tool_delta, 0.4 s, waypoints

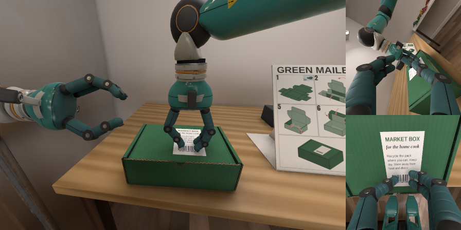R 39 176 249, 3 100 1, 100 -3 -6, 20, tips 0 -19 145, 12 19 147, -12 18 147. L -109 79 221, 100 2 -2, -3 89 -46, 35, tips 0 27 146, 12 -25 147, -12 -25 147. Base. Head 8 23. Camera 271, 0 39 92, 100 0 0

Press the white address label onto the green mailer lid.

R500502482502499500514t500491502i500507500m500506500 L500499500500500500501t500500500i500500500m500500500 B500500500 E499500
